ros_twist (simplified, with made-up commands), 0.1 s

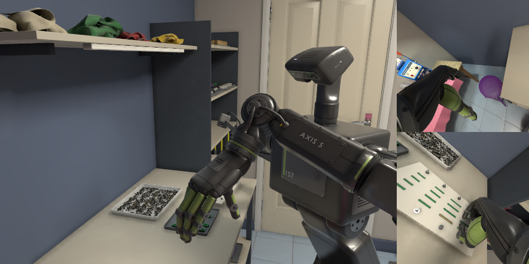R -83 -638 45, 1 0 -100, 64 -77 0, 4, tips 18 33 106, 18 61 108, 6 44 74, -10 40 66, -21 39 60. L 487 134 362, 0 0 -100, -100 0 0, 96, tips 15 12 123, 21 -106 124, 4 -106 125, -13 -107 122, -28 -104 102. Base. Camera 748 575 662, -46 -85 -24, -88 48 -1

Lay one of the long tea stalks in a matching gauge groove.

right_twist: {linear: {x: 0.122, y: -0.018, z: 0.037}, angular: {x: -0.01, y: 0.00, z: 0.08}}
right_gripper: {position: 0.004}
right_thumb: {thumb_x: 0.000, thumb_y: 0.000, thumb_z: 0.000}
right_index: {index_x: 0.000, index_y: 0.000, index_z: 0.000}
right_middle: {middle_x: 0.000, middle_y: 0.000, middle_z: 0.000}
right_ring: {ring_x: 0.000, ring_y: 0.000, ring_z: 0.000}
right_little: {little_x: 0.000, little_y: 0.000, little_z: 0.000}
left_twist: {linear: {x: -0.004, y: 0.000, z: 0.002}, angular: {x: 0.00, y: 0.00, z: 0.00}}
left_gripper: {position: 0.096}
left_thumb: {thumb_x: 0.000, thumb_y: 0.000, thumb_z: 0.000}
left_index: {index_x: 0.000, index_y: 0.000, index_z: 0.000}
left_middle: {middle_x: 0.000, middle_y: 0.000, middle_z: 0.000}
left_ring: {ring_x: 0.000, ring_y: 0.000, ring_z: 0.000}
left_little: {little_x: 0.000, little_y: 0.000, little_z: 0.000}
cmd_vel: {linear: {x: 0.000, y: 0.000}, angular: {z: 0.00}}
